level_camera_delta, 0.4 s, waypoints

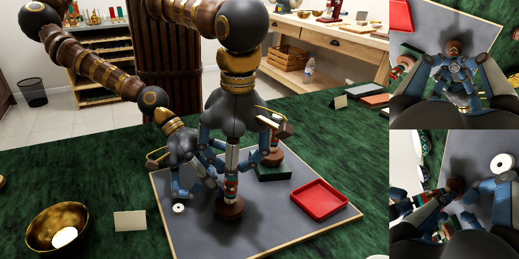R 45 464 427, 57 61 -54, 13 59 80, 15, tips 0 0 179, 35 0 132, 0 34 132, -34 0 132. L 69 359 405, 0 100 0, -18 0 -98, 26, tips 0 23 178, 23 -1 178, 0 -23 177, -23 -1 178. Base. Camera 527, -2 55 83, 100 3 0

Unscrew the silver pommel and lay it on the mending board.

R500505500501500500496t500504498i500500500m500500500r500500500 L499496499500487500485t500488495i481499490m500516492r518501490 B500500500
